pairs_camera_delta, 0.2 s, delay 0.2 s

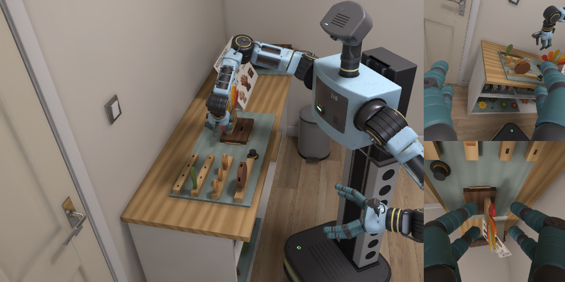R 32 -66 1612, 4 32 95, -99 -14 9, 40, tips 19 -28 131, 19 28 131, -19 28 131, -19 -28 131. L 339 192 1056, -81 -4 59, 38 -80 46, 112, tips 19 66 131, 19 -66 131, -19 -66 131, -19 66 131. Base. Camera 1125, -10 -81 -58

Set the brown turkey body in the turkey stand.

R: position x=+1 y=+59 z=-70 rotation rx=-19.0 ry=-4.1 rz=+8.3 grip=+1 thumb thumb_x=+0 thumb_y=-1 thumb_z=+0 index index_x=+0 index_y=+0 index_z=+0 middle middle_x=+0 middle_y=+0 middle_z=+0 ring ring_x=+0 ring_y=+0 ring_z=+1 | L: position x=+0 y=+0 z=+0 rotation rx=-0.1 ry=+0.0 rz=+0.0 | base forward=+0 left=+0 turn_left=+0.0
